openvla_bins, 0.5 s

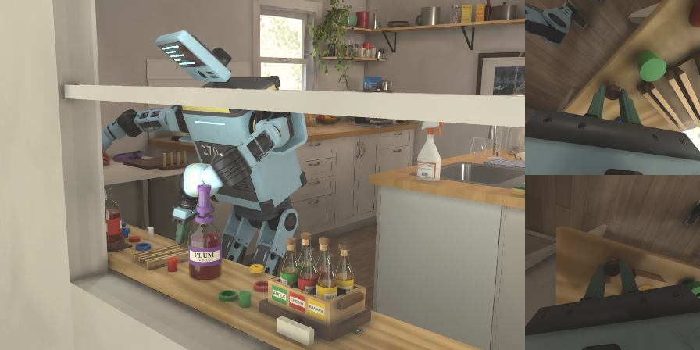R -852 128 2500, -1 98 17, 96 6 -26, 25. L -292 227 1952, -21 95 22, -27 16 -95, 25. Base. Camera 599, 0 -98 -18

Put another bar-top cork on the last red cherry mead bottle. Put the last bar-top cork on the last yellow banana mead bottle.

140 100 117 128 128 128 43 128 94 121 128 128 128 43 128 128 128
